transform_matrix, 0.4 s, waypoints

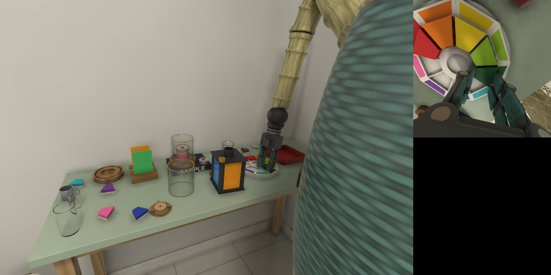R 401 -484 43, 4 17 -99, -97 22 0, 37. Base. Camera 167 350 474, 53 -77 -35, -82 -57 2
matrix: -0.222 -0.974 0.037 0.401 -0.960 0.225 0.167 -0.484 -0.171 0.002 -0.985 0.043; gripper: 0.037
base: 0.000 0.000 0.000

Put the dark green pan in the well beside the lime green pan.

gripper: 0.052
